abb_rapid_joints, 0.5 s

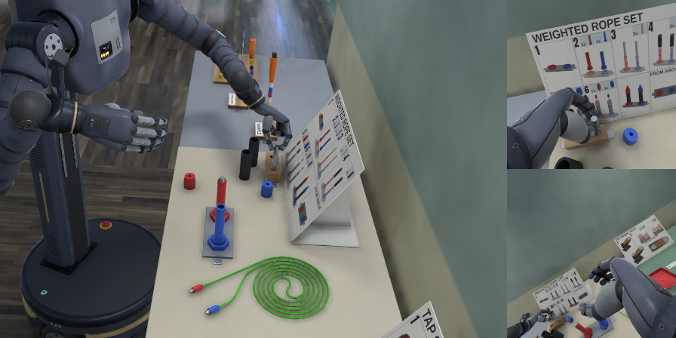R joints 10 49 40 113 -84 81 -131, 456 -378 452, 25 89 -39, 97 -25 5, 49, tips 15 15 124, 21 79 126, 4 79 125, -12 80 122, -27 82 110. L joints 41 40 -59 106 18 -68 98, 589 150 120, 23 -39 -89, -87 -50 0, 15, tips 16 -33 124, 23 -63 125, 7 -61 125, -10 -40 66, -21 -39 59. Torso joints 723. Base. Camera 930 -1209 1024, -23 78 -58, 93 34 9
T_ROB_R: MoveAbsJ [10.2,49.2,40.1,112.7,-84.5,80.7,-130.9], vmax, fine, tool0;
T_ROB_R: g_MoveTo 49.4;
T_ROB_R: Set_thumb [14.9,14.6,124.3];
T_ROB_R: Set_index [21.0,78.8,125.5];
T_ROB_R: Set_middle [4.1,79.2,125.2];
T_ROB_R: Set_ring [-12.4,79.9,121.7];
T_ROB_R: Set_little [-27.3,81.8,109.6];
T_ROB_L: MoveAbsJ [41.2,40.4,-58.7,105.8,18.0,-68.3,98.4], vmax, fine, tool0;
T_ROB_L: g_MoveTo 14.5;
T_ROB_L: Set_thumb [15.5,-32.6,124.4];
T_ROB_L: Set_index [23.3,-62.9,125.0];
T_ROB_L: Set_middle [6.6,-61.2,124.9];
T_ROB_L: Set_ring [-9.6,-40.3,65.7];
T_ROB_L: Set_little [-21.4,-38.7,59.4];
Set_torso [723.2];
Set_base [0.0,0.0,0.0];

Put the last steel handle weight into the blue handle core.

T_ROB_R: g_MoveTo 49.9;
T_ROB_R: Set_thumb [15.1,14.4,124.3];
T_ROB_R: Set_middle [4.1,79.0,125.1];
T_ROB_R: Set_ring [-12.4,79.7,121.7];
T_ROB_L: g_MoveTo 0.0;
T_ROB_L: Set_thumb [15.2,-37.6,123.9];
T_ROB_L: Set_index [23.5,-60.9,125.3];
T_ROB_L: Set_middle [6.7,-57.6,125.5];
T_ROB_L: Set_ring [-9.7,-40.2,65.7];
T_ROB_L: Set_little [-21.0,-39.1,59.1];
Set_base [-0.1,0.0,0.0];
